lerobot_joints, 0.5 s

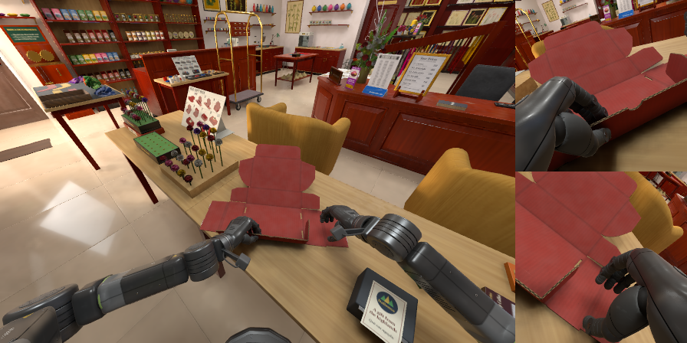R joints 14 49 -21 132 32 -73 43, 414 -217 895, 12 15 -98, 99 9 14, 47, tips 15 16 125, 21 77 126, 4 78 125, -12 78 121, -28 80 109. L joints 32 40 -65 124 -1 -48 77, 409 15 853, 24 -47 -85, -90 21 -37, 0, tips 13 -40 124, 21 -53 125, 4 -51 125, -13 -49 122, -27 -48 109. Torso joints 298. Base. Head 2 38. Camera 95 2 1399, 77 2 -64, 3 -100 0
{"right_j1.pos": 14.1, "right_j2.pos": 49.5, "right_j3.pos": -21.0, "right_j4.pos": 132.3, "right_j5.pos": 31.8, "right_j6.pos": -73.3, "right_j7.pos": 43.4, "right_grip.pos": 49, "right_thumb_x.pos": 15.3, "right_thumb_y.pos": 15.8, "right_thumb_z.pos": 124.5, "right_index_x.pos": 21.0, "right_index_y.pos": 77.3, "right_index_z.pos": 125.7, "right_middle_x.pos": 3.9, "right_middle_y.pos": 77.6, "right_middle_z.pos": 125.3, "right_ring_x.pos": -12.2, "right_ring_y.pos": 78.2, "right_ring_z.pos": 121.5, "right_little_x.pos": -27.6, "right_little_y.pos": 80.0, "right_little_z.pos": 109.0, "left_j1.pos": 31.7, "left_j2.pos": 40.5, "left_j3.pos": -65.3, "left_j4.pos": 123.6, "left_j5.pos": -1.1, "left_j6.pos": -48.0, "left_j7.pos": 76.7, "left_grip.pos": 0, "left_thumb_x.pos": 12.9, "left_thumb_y.pos": -39.6, "left_thumb_z.pos": 123.6, "left_index_x.pos": 21.4, "left_index_y.pos": -52.8, "left_index_z.pos": 124.9, "left_middle_x.pos": 4.3, "left_middle_y.pos": -51.1, "left_middle_z.pos": 125.3, "left_ring_x.pos": -13.1, "left_ring_y.pos": -49.0, "left_ring_z.pos": 121.6, "left_little_x.pos": -27.1, "left_little_y.pos": -48.5, "left_little_z.pos": 108.9, "t1.pos": 298.0, "forward.pos": 0.0, "left.pos": 0.0, "turn_left.pos": 0.0, "pan.pos": 1.7, "tilt.pos": 37.7}

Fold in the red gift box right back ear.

{"right_j1.pos": 17.5, "right_j2.pos": 46.9, "right_j3.pos": -23.2, "right_j4.pos": 130.0, "right_j5.pos": 30.9, "right_j6.pos": -74.6, "right_j7.pos": 42.7, "right_grip.pos": 48, "right_thumb_x.pos": 15.4, "right_thumb_y.pos": 15.7, "right_thumb_z.pos": 124.5, "right_index_x.pos": 21.0, "right_index_y.pos": 77.2, "right_index_z.pos": 125.8, "right_middle_x.pos": 3.9, "right_middle_y.pos": 77.6, "right_middle_z.pos": 125.3, "right_ring_x.pos": -12.2, "right_ring_y.pos": 78.1, "right_ring_z.pos": 121.5, "right_little_x.pos": -27.3, "right_little_y.pos": 80.5, "right_little_z.pos": 109.1, "left_j1.pos": 33.7, "left_j2.pos": 41.7, "left_j3.pos": -65.5, "left_j4.pos": 121.7, "left_j5.pos": 1.1, "left_j6.pos": -45.6, "left_j7.pos": 76.7, "left_grip.pos": 0, "left_thumb_x.pos": 16.9, "left_thumb_y.pos": -68.6, "left_thumb_z.pos": 108.6, "left_index_x.pos": 19.9, "left_index_y.pos": -39.1, "left_index_z.pos": 118.9, "left_middle_x.pos": 4.9, "left_middle_y.pos": -41.6, "left_middle_z.pos": 120.5, "left_ring_x.pos": -11.7, "left_ring_y.pos": -42.7, "left_ring_z.pos": 118.7, "left_little_x.pos": -27.1, "left_little_y.pos": -48.4, "left_little_z.pos": 108.9, "t1.pos": 298.2, "forward.pos": -11.8, "left.pos": -8.9, "turn_left.pos": 0.2, "pan.pos": 1.7, "tilt.pos": 37.7}
